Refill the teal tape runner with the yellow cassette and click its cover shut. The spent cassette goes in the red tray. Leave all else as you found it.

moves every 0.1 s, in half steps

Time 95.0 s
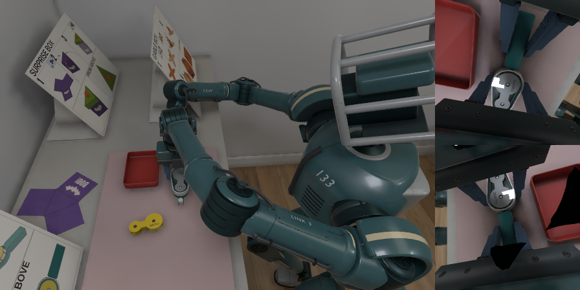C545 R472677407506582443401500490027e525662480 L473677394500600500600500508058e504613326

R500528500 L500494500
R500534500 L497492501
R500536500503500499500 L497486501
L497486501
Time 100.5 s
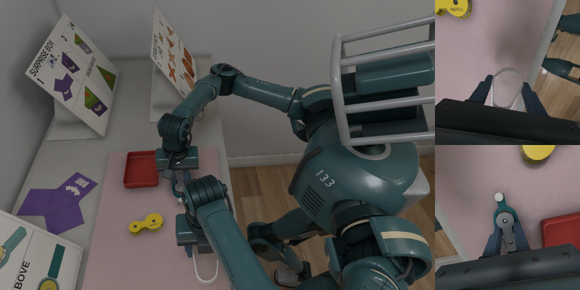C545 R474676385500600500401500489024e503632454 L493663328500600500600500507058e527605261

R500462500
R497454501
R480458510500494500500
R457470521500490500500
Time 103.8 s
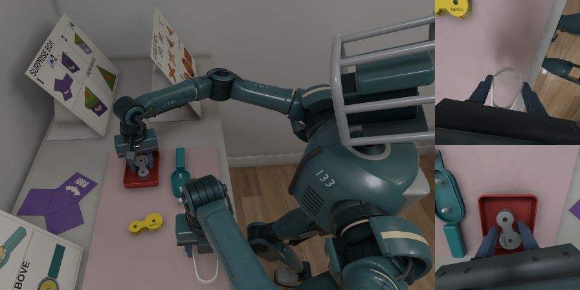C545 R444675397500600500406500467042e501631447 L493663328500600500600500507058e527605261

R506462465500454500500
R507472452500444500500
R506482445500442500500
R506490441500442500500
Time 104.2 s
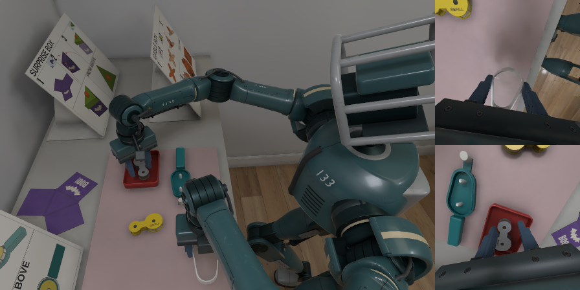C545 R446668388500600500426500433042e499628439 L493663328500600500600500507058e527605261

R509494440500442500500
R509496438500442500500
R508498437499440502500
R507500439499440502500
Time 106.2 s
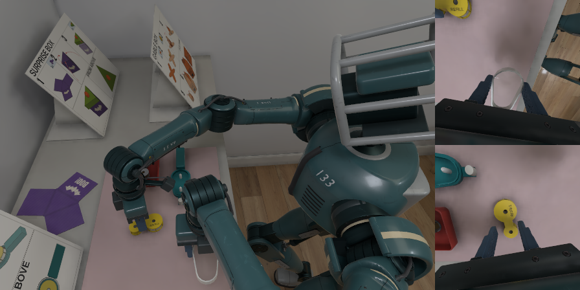C545 R453673351500600500534500406042e500630409 L493663328500600500600500507058e527605261

R504528495
R501516498
R500508500
hold
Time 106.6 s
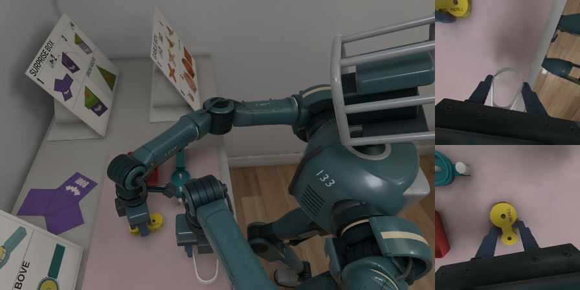C545 R453678350500600500535500406042e499632410 L493663328500600500600500507058e527605261

hold
R500500500500500500460
R500500500500500500460
R500500500500500500460
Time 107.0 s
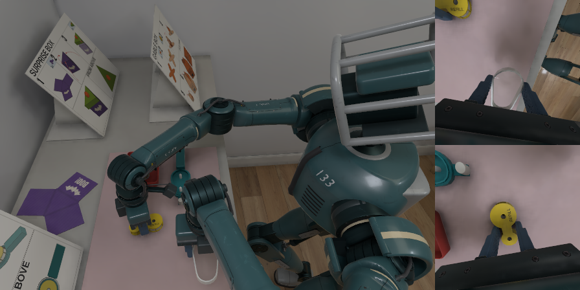C545 R453678350500600500535500406027e499632410 L493663328500600500600500507058e527605261

hold
hold
hold
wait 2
R498484499
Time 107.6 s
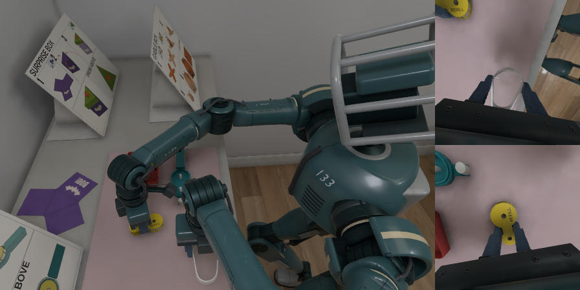C545 R453678350500600500535500406024e499632410 L493663328500600500600500507058e527605261

R499468502500496500500
R508456511500480500500
R516450523500462500500
R524460538500450500500 L500500500
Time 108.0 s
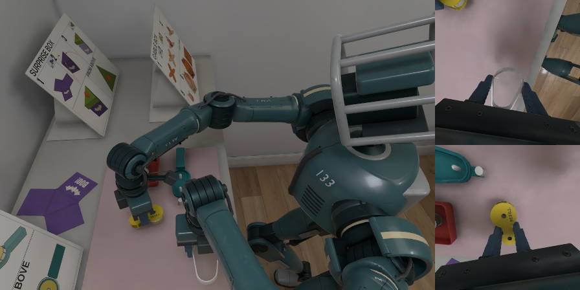C545 R455669353500600500549500413024e499628413 L493663328500600500600500507058e527605261

R531476550500444500500
R537488557501440498500
R539494558501440498500
R539498558499440497500
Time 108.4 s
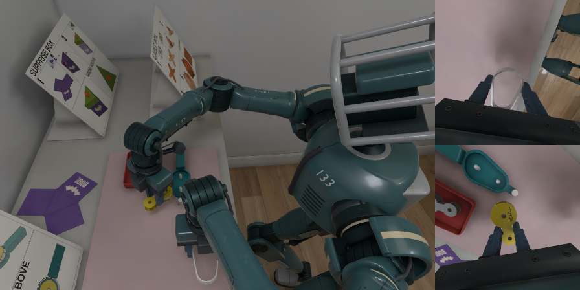C545 R462666365499600500581501442024e498627429 L493663328500600500600500507058e527605261

R537500557498440499500e508500572
R537502557500440500500e516488574
R537504557500440500500
R535508557501442498500
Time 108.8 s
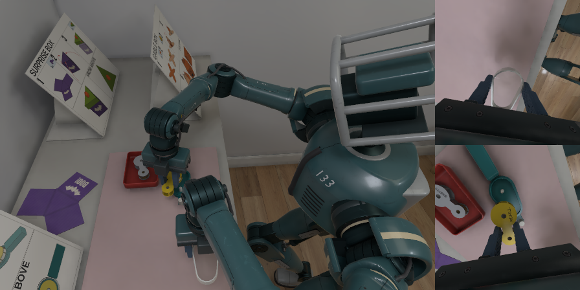C545 R470666378499600500599501484024e501626446 L493663328500600500600500507058e527605261

R531514550501450498500
R520518532501468498500
R509518513500486500500
R502512501500494500500
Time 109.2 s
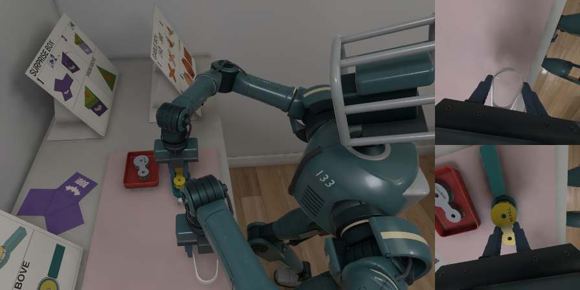C545 R474669385500600500600500510024e504629454 L493663328500600500600500507058e527605261

R500504500
hold
R500500500
hold
R500506500
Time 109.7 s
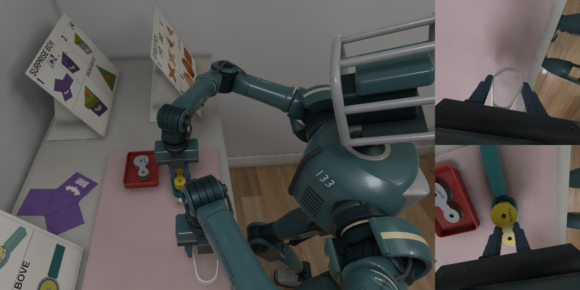C545 R474670385500600500599500511024e503630454 L493663328500600500600500507058e527605261

R500512500
R499516502
R500516500500502500500
R500520500
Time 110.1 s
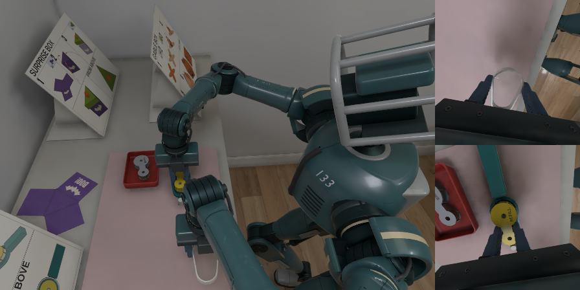C545 R474673385500600500600500510024e503631454 L493663328500600500600500507058e527605261

R500522500
R499518502
R500512500
R500506500
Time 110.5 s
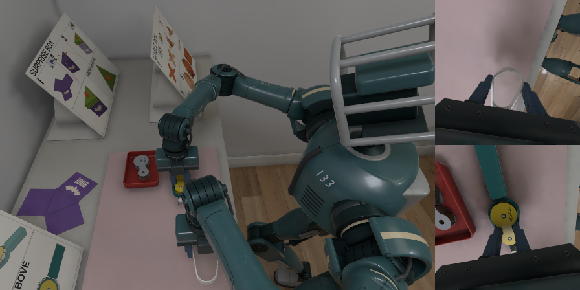C545 R474677385500600500600500510024e503633455 L493663328500600500600500507058e527605261

hold
hold
R500502500500500500514
hold
hold
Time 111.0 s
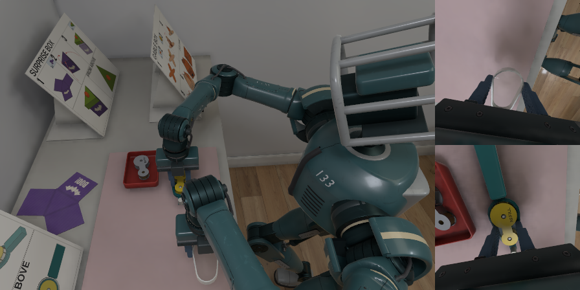C545 R474677385500600501600500510037e503633454 L493663328500600500600500507058e527605261

hold
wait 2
R500494500
R500480500
R503462508
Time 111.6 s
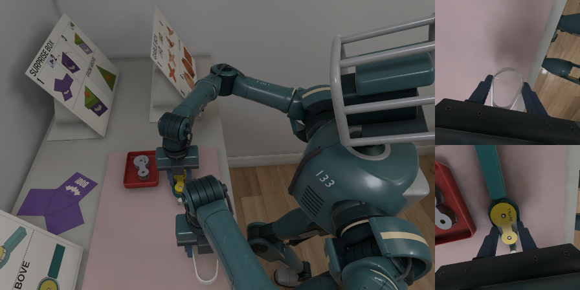C545 R474675385500600500600500510038e503632454 L493663328500600500600500507058e527605261

R507444523
R515442547 L497500507
R525454574e540464565 L493500519
R531472592e553470580 L487500542
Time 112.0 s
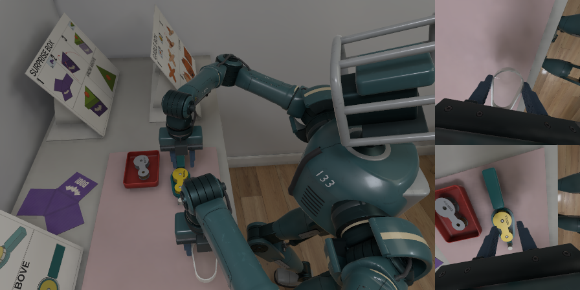C545 R477664395500600501600500510038e508626463 L492663330501600500600499507058e526604262

R535486599e559494586 L480500570499500502500
R534498600e562510580 L472502591
R534500600 L468502600
R534500600 L469502603
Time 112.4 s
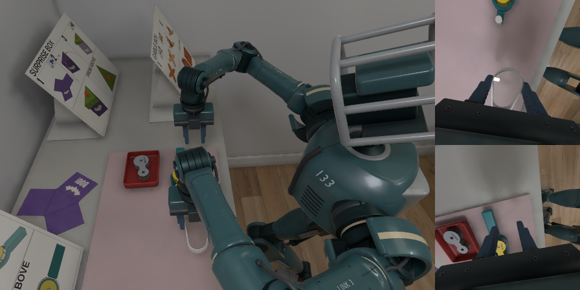C545 R484662417500600501600500510038e522627480 L486663348500600499600500507058e516602279

R534500600 L468500604e462494599
R534500596 L467500606e468496604
R530500585 L468502604
R521500563 L469506603
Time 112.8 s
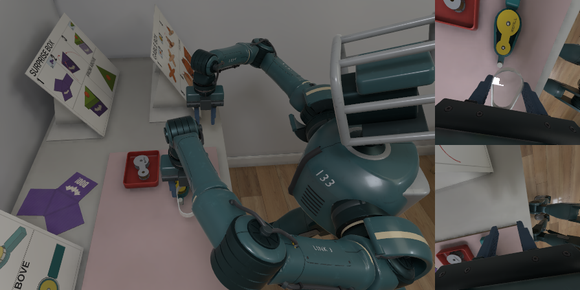C545 R491662438500600500600500510038e538630493 L480663371500600499600500507058e508601301

R513500537 L466510604501498503500
R507500519500500500500 L471520595
L476532575
L482536547
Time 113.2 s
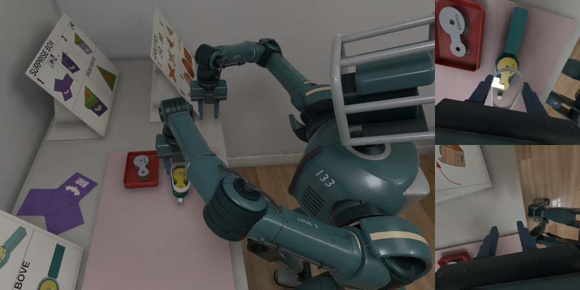C545 R493662443500600500600500510038e543631496 L474668391500600500600500508058e505608322

L491532520
L496520503
hold
hold
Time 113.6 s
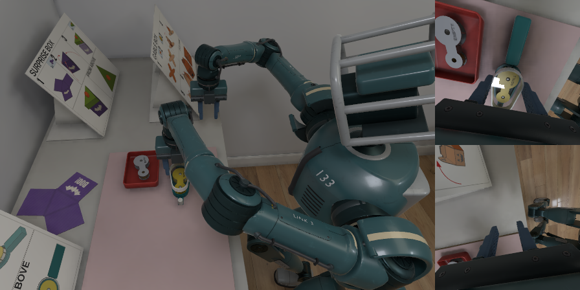C545 R493662443500600501600500510038e542631495 L473673394499600500600501508058e504611325

hold
L500502500
L500508500
L500514500
L500516500
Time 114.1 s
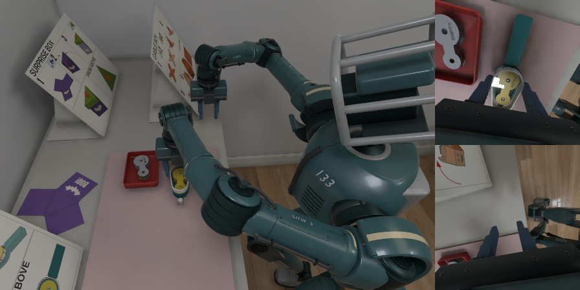C545 R493662443500600501600500510038e542631495 L473675394499600500600501508058e504611325

L500516500500502500500
L500516500
L502516501
L502518501
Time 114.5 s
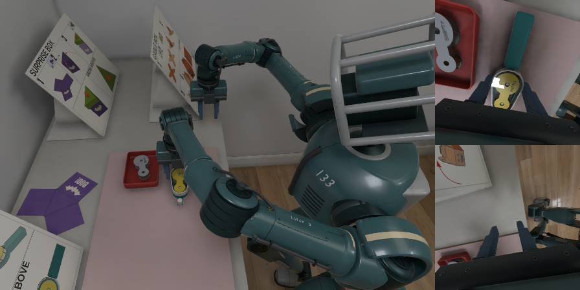C545 R493662443500600501600500510038e542631495 L473678394499600500600501507058e504613325

L500520500
L500528500
L500532500
R497502501 L502532501
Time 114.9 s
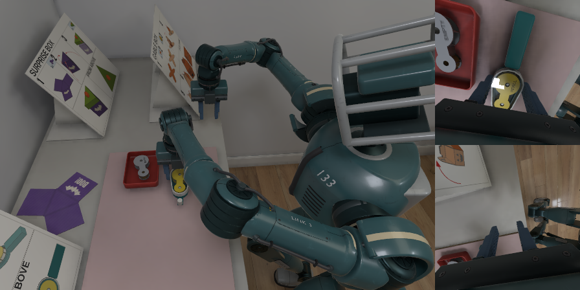C545 R493662443500600501600500510038e542631495 L473678394499600501600501507058e503613325

L502524501
L502516501
L502506501
L502500501
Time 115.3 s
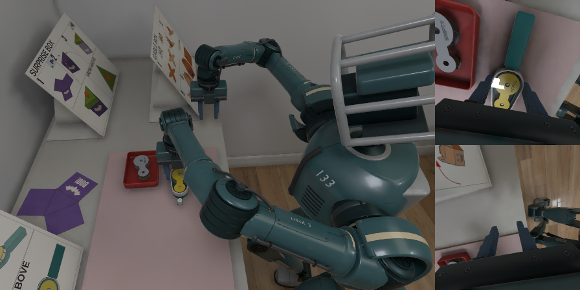C545 R493662443500600501600500510038e542631495 L473678394499600500600501507058e503613325

L502496501
hold
L500496500
hold
hold
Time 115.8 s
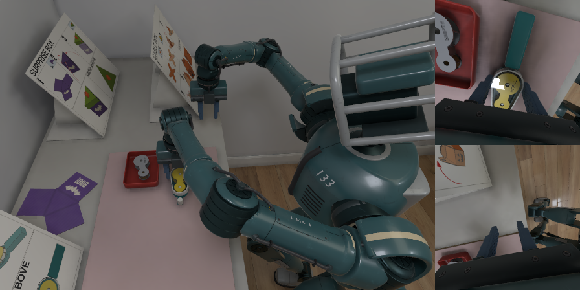C545 R493662443500600501600500510038e542631495 L473677394499600500600501507058e504613325

hold
L500502500
L500504500500500500518
L500504500
hold
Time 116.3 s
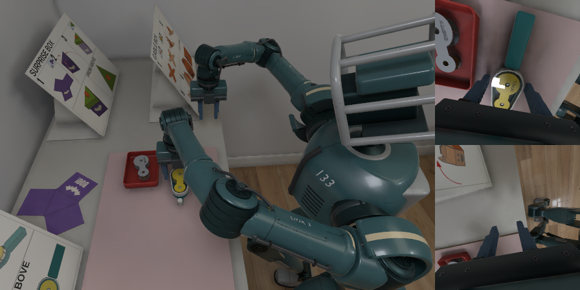C545 R493662443500600501600500510038e542631495 L473678394499600500600501507074e503613325

hold
L500498500
L500488500
L501474498e508480502
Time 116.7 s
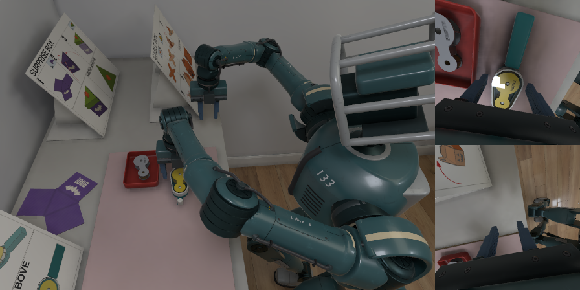C545 R493662443500600501600500510038e542631495 L473676394499600500600501507076e504613325

L503450493
L507432486
L514424465
L519430445
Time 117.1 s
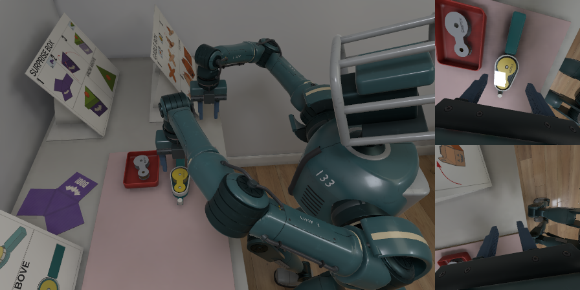C545 R493662443500600500600500510038e542631495 L475662388499600500600501507076e506605321

L523444438
L521464446
L515478463
L508490479
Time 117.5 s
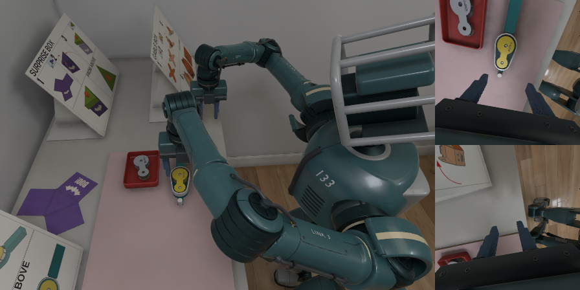C545 R493662443500600500600500510038e542631495 L479654378499600500600501507076e509599309

L502496492
L501500498
hold
hold
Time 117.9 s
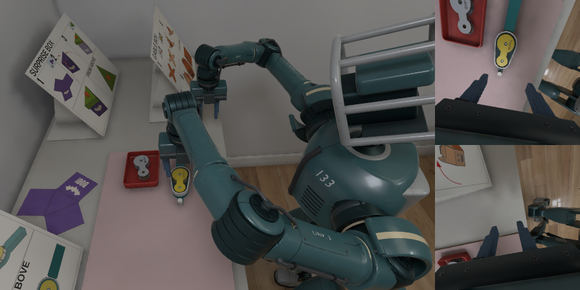C545 R493662443500600501600500510038e542631495 L479654378499600500600501507076e509599308

hold
hold
hold
hold
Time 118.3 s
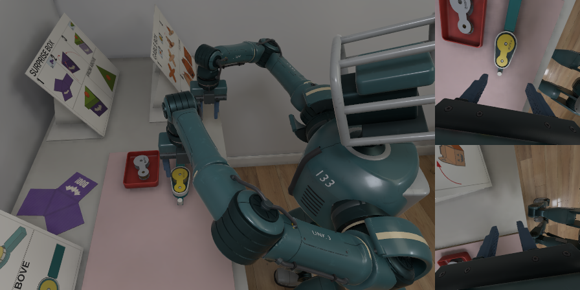C545 R493662443500600501600500510038e542631495 L479654378499600500600501507076e509599308

done
